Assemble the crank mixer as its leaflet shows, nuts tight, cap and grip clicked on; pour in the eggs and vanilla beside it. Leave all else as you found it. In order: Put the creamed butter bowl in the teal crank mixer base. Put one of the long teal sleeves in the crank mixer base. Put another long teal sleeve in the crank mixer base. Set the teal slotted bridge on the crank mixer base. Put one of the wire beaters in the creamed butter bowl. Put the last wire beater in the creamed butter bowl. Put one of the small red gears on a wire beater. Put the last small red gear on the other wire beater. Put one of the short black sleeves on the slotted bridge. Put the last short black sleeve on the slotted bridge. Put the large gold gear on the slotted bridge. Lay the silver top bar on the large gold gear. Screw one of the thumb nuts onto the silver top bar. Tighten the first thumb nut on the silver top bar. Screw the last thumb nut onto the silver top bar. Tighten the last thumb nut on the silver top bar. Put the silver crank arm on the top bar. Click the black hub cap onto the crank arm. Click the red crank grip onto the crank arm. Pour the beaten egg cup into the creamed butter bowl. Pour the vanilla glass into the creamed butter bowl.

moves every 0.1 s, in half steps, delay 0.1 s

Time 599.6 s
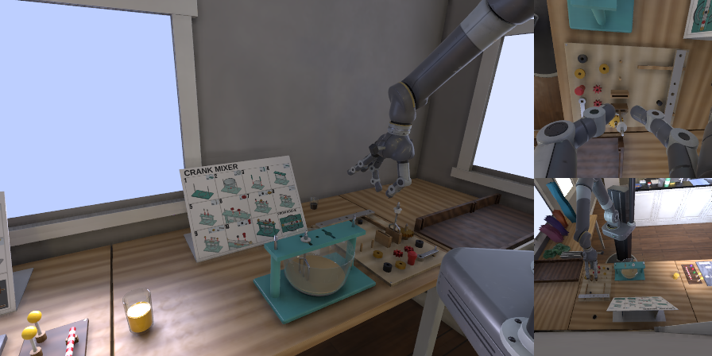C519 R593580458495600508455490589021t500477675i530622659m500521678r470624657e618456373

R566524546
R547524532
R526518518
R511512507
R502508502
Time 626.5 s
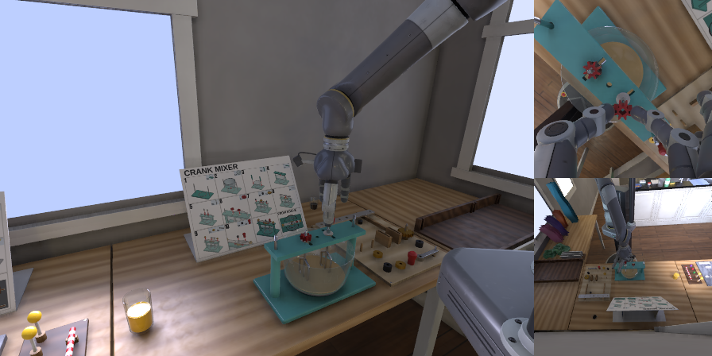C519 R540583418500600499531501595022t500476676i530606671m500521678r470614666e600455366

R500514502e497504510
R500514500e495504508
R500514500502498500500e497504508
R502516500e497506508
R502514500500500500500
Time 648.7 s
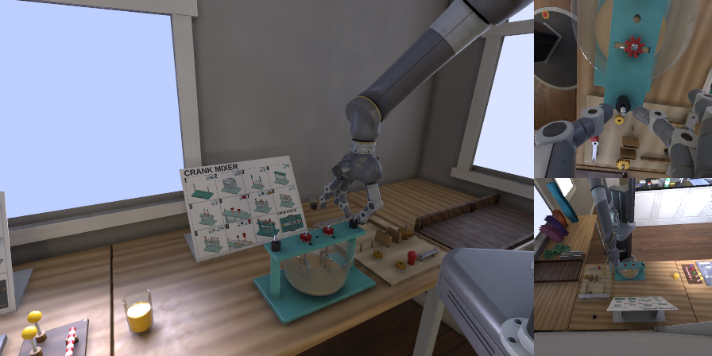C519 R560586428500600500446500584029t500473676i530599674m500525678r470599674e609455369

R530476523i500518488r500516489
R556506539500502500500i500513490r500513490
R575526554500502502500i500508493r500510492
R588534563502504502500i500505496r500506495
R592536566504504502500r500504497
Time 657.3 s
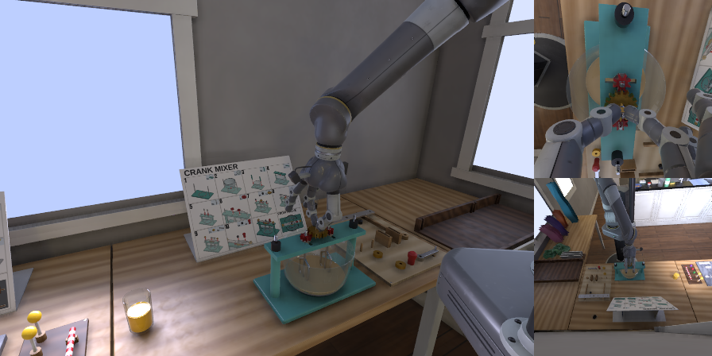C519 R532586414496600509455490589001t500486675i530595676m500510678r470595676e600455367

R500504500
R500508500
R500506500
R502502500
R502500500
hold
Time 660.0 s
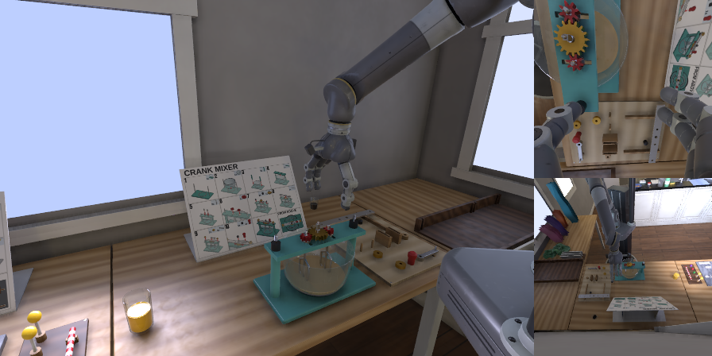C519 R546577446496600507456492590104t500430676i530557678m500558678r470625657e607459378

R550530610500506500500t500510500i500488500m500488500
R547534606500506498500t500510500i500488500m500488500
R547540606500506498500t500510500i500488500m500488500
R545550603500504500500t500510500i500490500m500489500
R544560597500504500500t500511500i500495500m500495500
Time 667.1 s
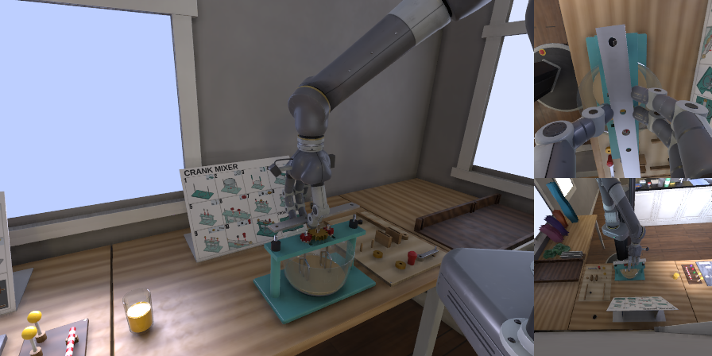C519 R524581410502600506465495593024t500475675i530518677m500523678r470594676e595456367

R499520494506514501500
R502524496
R502522500
R502516500
R500510500
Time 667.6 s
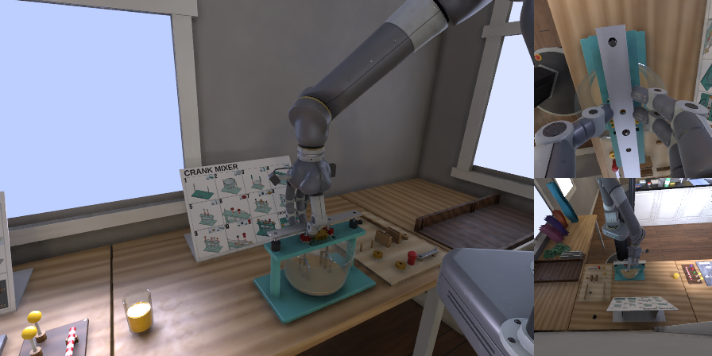C519 R524586410502600508471493595024t500475675i530518677m500523678r470594676e593457368

R498504500502500500500
hold
R500498498
hold
R500500498
R500508498
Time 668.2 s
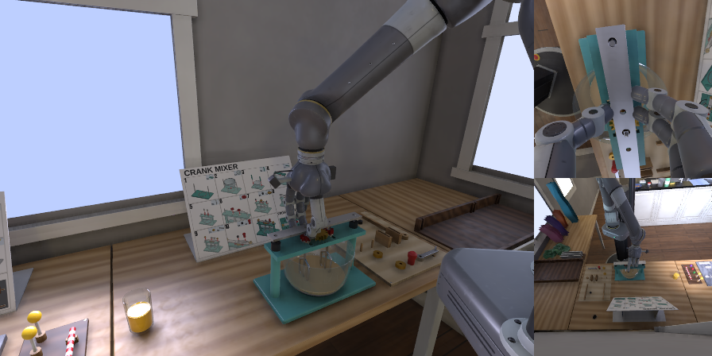C519 R524587410502600509471492595024t500475675i530518677m500523678r470594676e592457368

R498516500
R498516500500500498500
R498510498
Ri500486495m500476490
hold
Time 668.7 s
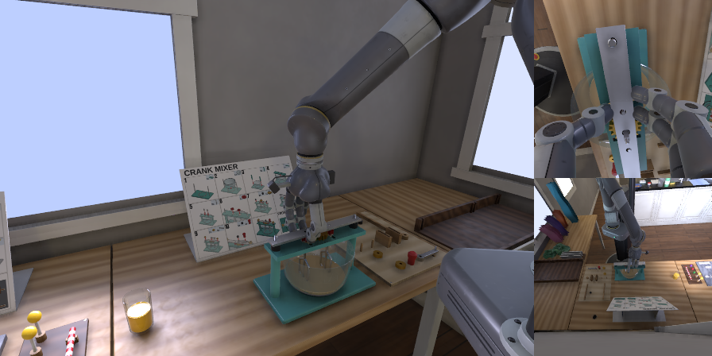C519 R524590410503600509471492595024t500476675i530518677m500523678r470594676e591459370

hold
R498502498t500515495i500496499m500480493r500502500
Rt500500503i500515506m500500502r500510496
Rt500467509i500564503m500534507r500520489
R500500500t500443505i500592488m500551504r500523485
Rt500442498i500585473m500558497r500519486
Rt500458492m500538493r500512490
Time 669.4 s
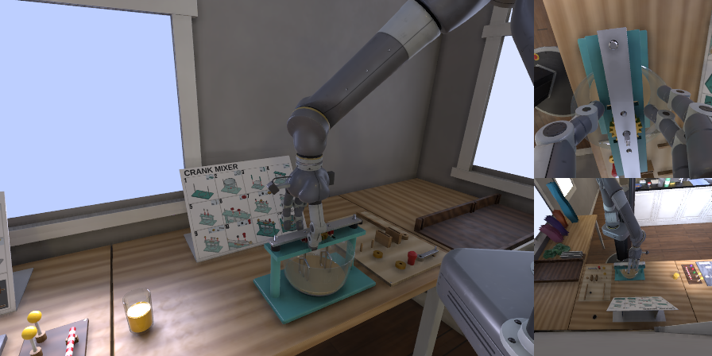C519 R524590409503600509471492595100t500438685i530592678m500562685r470616664e591459370

Rt500479493m500520494r500506495
R500500500t500489496i500507494
Rt500494497
R500488500t500506499m500492500
R500468500t500511499m500488500
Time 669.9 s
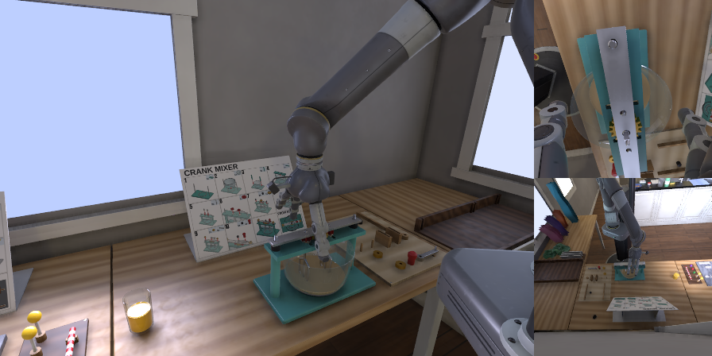C519 R524590410503600509471492595152t500408677i530624657m500590678r470625657e591459370

R510448503t500510499m500488500
R531436507500498500500t500509499m500489499
R560440515500492500500t500508500m500489500
R590458524498486500500t500507500m500489500
R609476531496480500500t500507500m500488500
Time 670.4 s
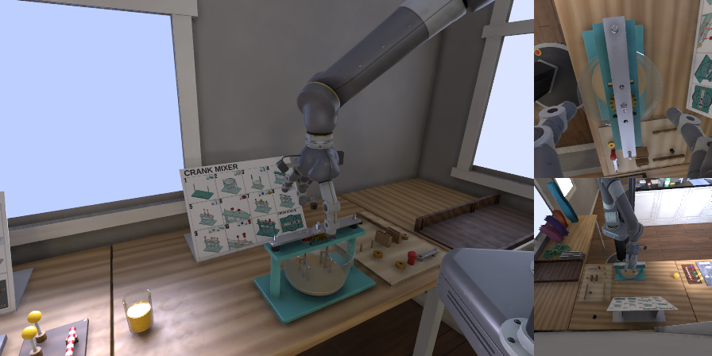C519 R531577411502599510468492594125t500423676i530624657m500571678r470625657e599453361

R615488532496474500500t500507500m500488500
R617492532498470500500t500507500m500488500
R615496532498466500500t500508499m500488500
R615504532498464498500t500509499m500488500
R615512532496462498500t500509500m500488500
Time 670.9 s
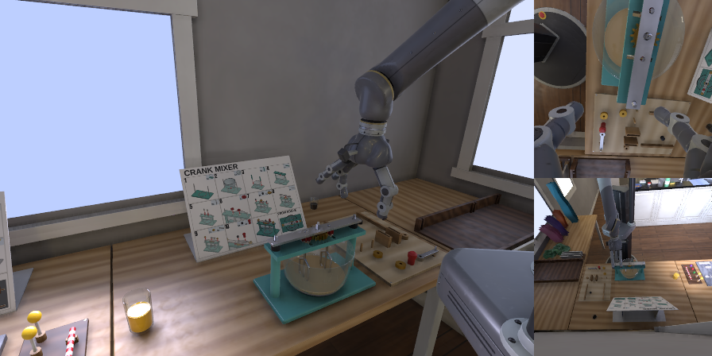C519 R562573420499600508444493583097t500433676i530624657m500553678r470625657e611448348

R611524533496462498500t500509500m500488500
R607540531498464498500t500510500m500488500
R592564524498464498500t500510500m500495500
R568588520498466498500t500510500m500495500
R543604514498472498500t500512500m500496500e526526594
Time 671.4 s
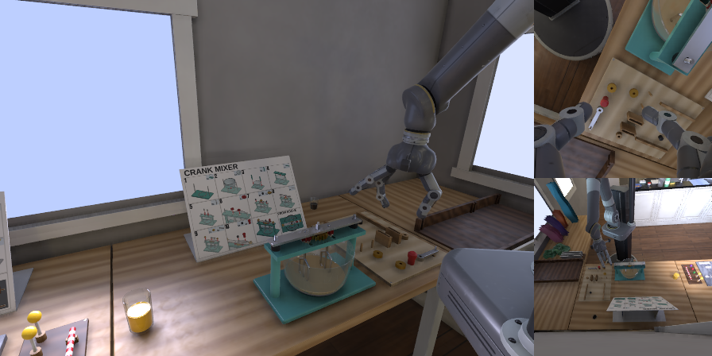C519 R592583428496600504418495558067t500446676i530624657m500537678r470625657e616449354

R523612506500476498500t500512500
R510606501500482498500t500512500
R502588500502490498500t500502500i500500501m500495499
R498562500502494500500t500509498i500496503m500483496r500495504
R498538498t500502499i500500501m500498499r500499500
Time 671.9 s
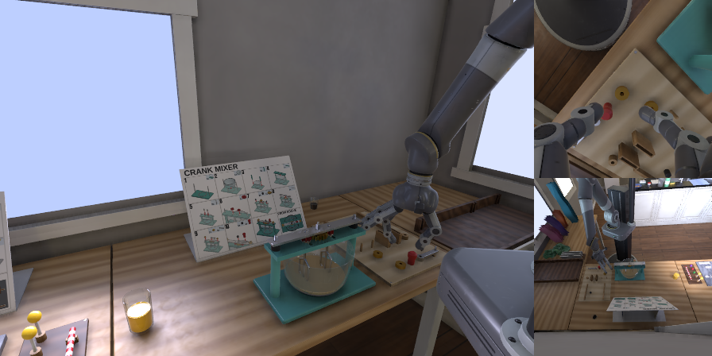C519 R599611430497600501409497540048t500461676i530625657m500532678r470625657e620459379

R498522500t500512498i500496503m500490497r500497503
R498514500t500501501i500503498m500510502r500503498
R498508500t500500501
hold
R500500500
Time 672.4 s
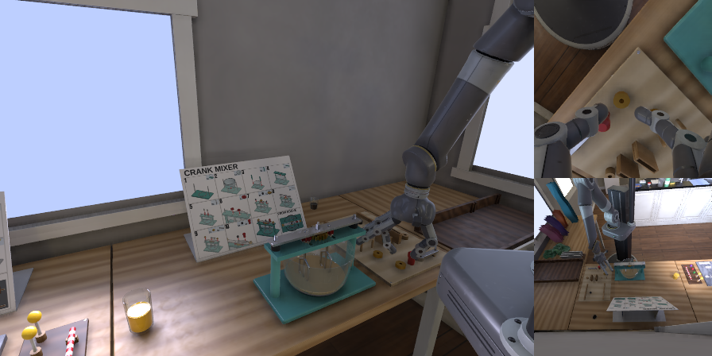C519 R599618430497600501408497539039t500466675i530625657m500529677r470624658e620462385

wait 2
Rt500502500m500497500
Rt500510497i500497503m500484496r500497502
Rt500503499i500499500m500496499r500500499
Rt500512497i500497502m500485495r500498502
Rt500497501i500502498m500506502r500503498
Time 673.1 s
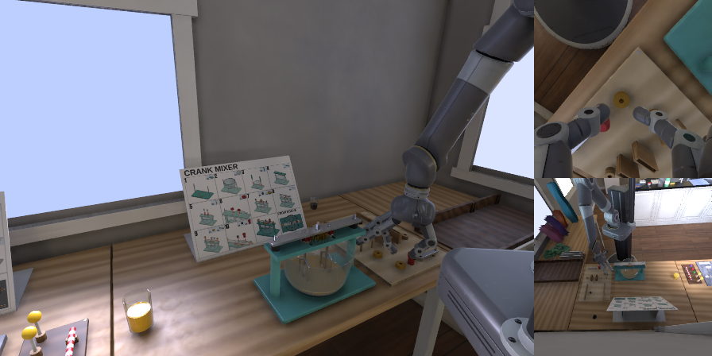C519 R599618430497600501408497539029t500471674i530623659m500523676r470622659e620462385

hold
hold
R500518500t500497501
R500536500
R500538500
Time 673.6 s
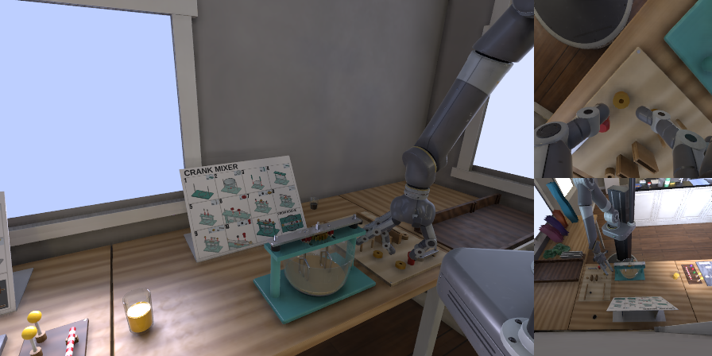C519 R599619430497600501408496539037t500469675i530625656m500529678r470624657e620463386

R500532500
R500522500
R500514500
R500506500
R500504500
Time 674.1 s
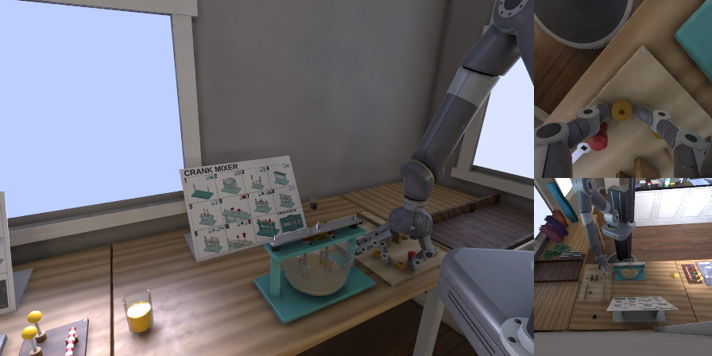C519 R599627430497600501408497539037t500468676i530625656m500529678r470624658e618468393

hold
hold
Rt500504500m500496500
hold
Rm500496500
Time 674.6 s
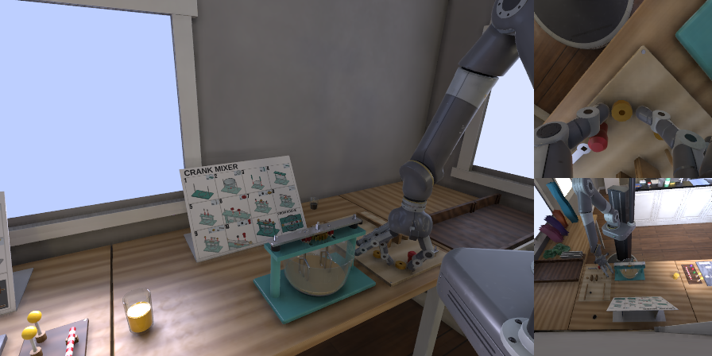C519 R599628430497600501408497539035t500469675i530625656m500527678r470624658e617468393

Rt500504500m500496500
Rt500504500m500496500
Rt500504500m500496500
Rt500504500m500501500
Rt500501500i500499501m500498500
Rt500504499i500495504m500493498r500498502
Rt500505498i500493506m500490497r500493506
R498492500i500493506m500492497r500490508
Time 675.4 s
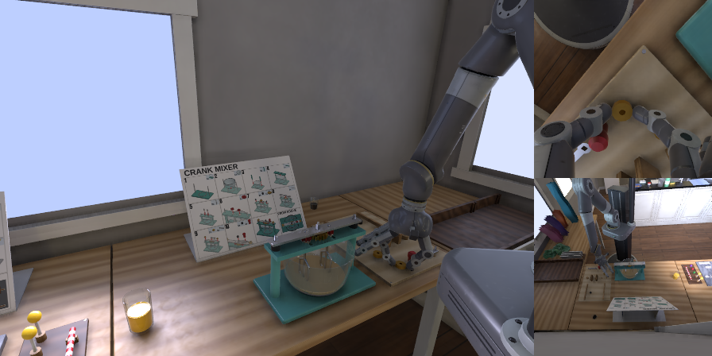C519 R599628430497600501408497539026t500472676i530622659m500522678r470623659e617468393

R500472500t500506499i500492506m500492498r500491507
R500440500t500506499i500492506r500492506
R500412498i500492506r500492505
R500394498i500492505m500492497r500492505
R500386500i500492505r500493504
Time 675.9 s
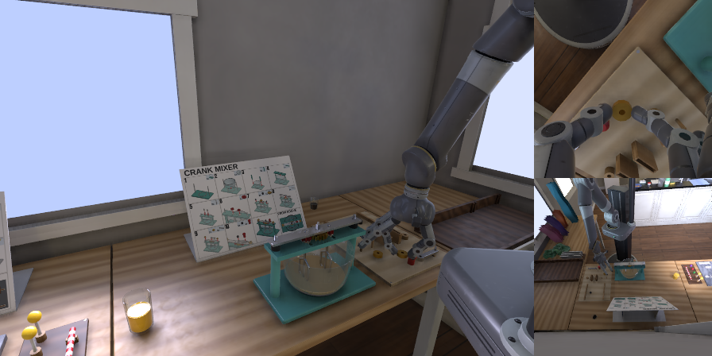C519 R599612430497600502408496539025t500473676i530611668m500522678r470609669e621458377

R498384500498494500500i500492505r500493504
R494384499498484500500i500492505r500494503
R475400492498468500500i500494503r500495503
R444424481498450500500i500497501r500496502
R418450475498438498500
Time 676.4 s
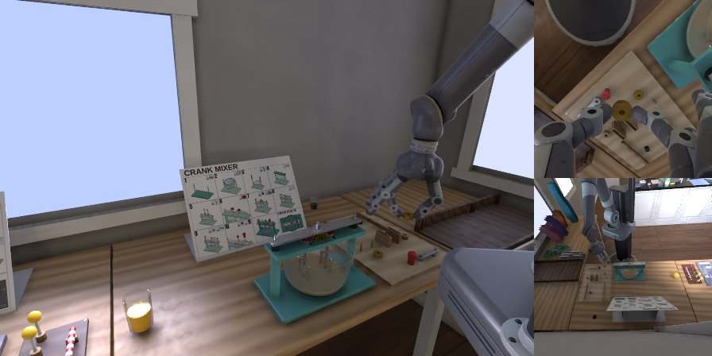C519 R595582429497600502402496521025t500473676i530599675m500521678r470600674e618449354

R401468470498432498500i500497501
R397482467498430500500i500496502r500498501
R395488467498430502500
R395492467498432502500
R395494467500432500500
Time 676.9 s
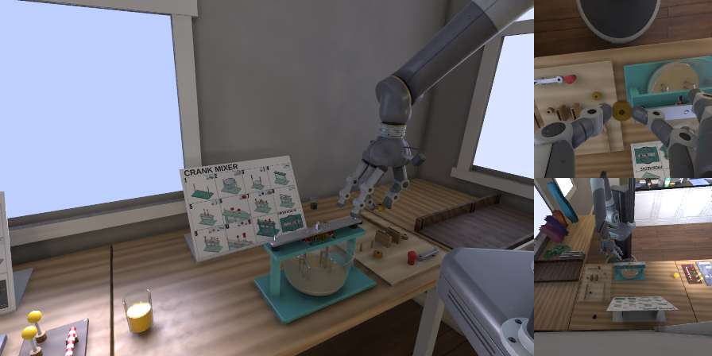C519 R570576421497600499407497463025t500473676i530595676m500521678r470597676e614449353

R395496465500432500500
R395498467500432502500
R395500467498432502500
R395500467498434502500
R395500465500434502500
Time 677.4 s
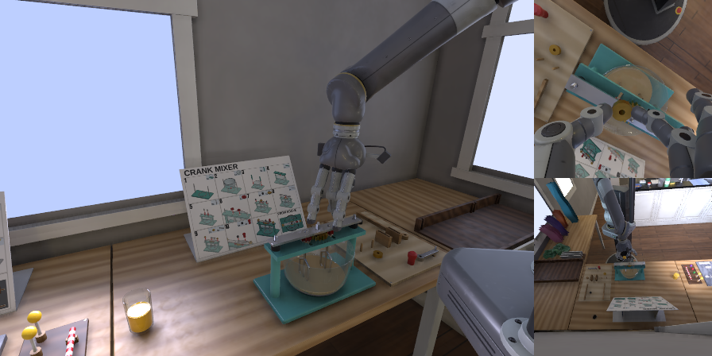C519 R541575411499600497451497413025t500473676i530595677m500521678r470596676e609453364

R397502465500432502500
R399504467500434502500
R399506469500436502500
R411508472500448502500
R434510478500472502500
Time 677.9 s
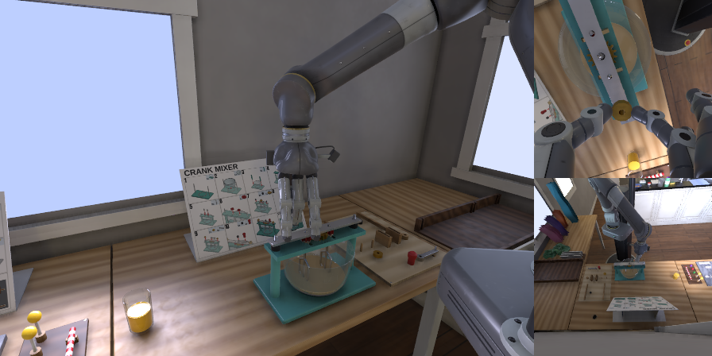C519 R512576402501600496514496401025t500473676i530595677m500521678r470596676e596462380

R459510487
R481510494502498502500
R494510497
R500508498
R500504502
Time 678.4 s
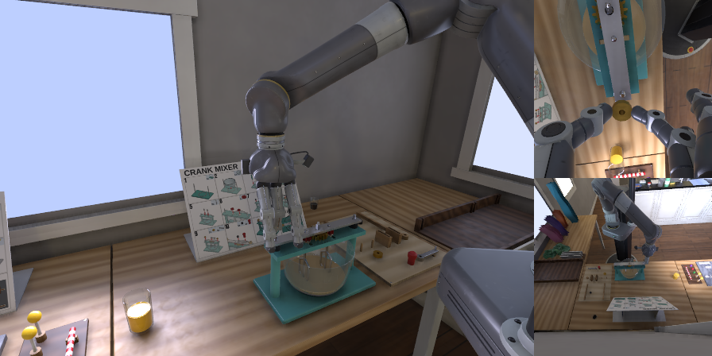C519 R501579399501600497527497404025t500473676i530595677m500521678r470596676e588467384

hold
hold
hold
R506502499500478500500
R508504501500454500500
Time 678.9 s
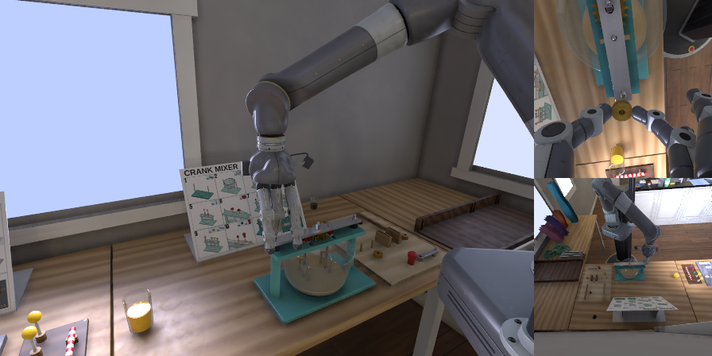C519 R501579399501600497530497405025t500473676i530595677m500521678r470596676e588467384

R510506501500440500500
R510506501498436500500
R510504501500442498500
R508504501500454498500
R504502500500472500500
